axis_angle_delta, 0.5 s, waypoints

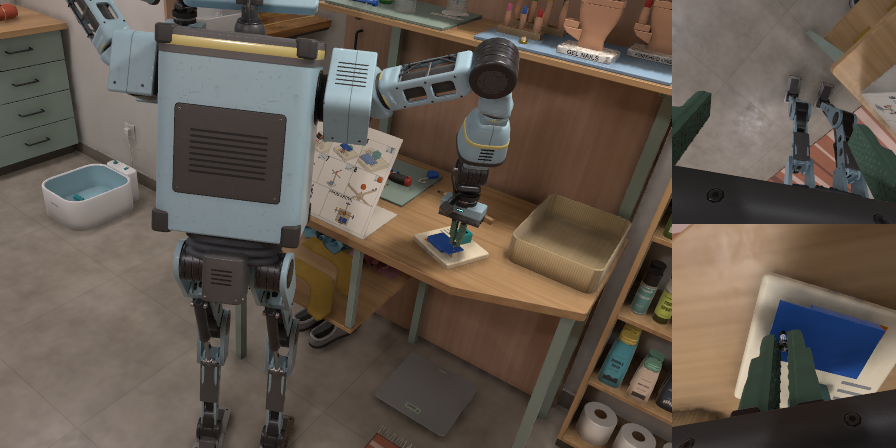R 47 -564 70, 1 0 -100, 44 90 0, 8. L 380 261 358, 0 0 -100, 0 -100 0, 110. Base. Camera -1281 -305 900, 85 4 -53, 10 -99 8

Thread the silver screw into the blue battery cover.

right position: 0.0 0.0 -1.2; rotation: 0.87 -0.50 -0.02 1.3; gripper: 0.5
left position: 0.0 0.0 0.0
base: 0.0 0.0 0.0
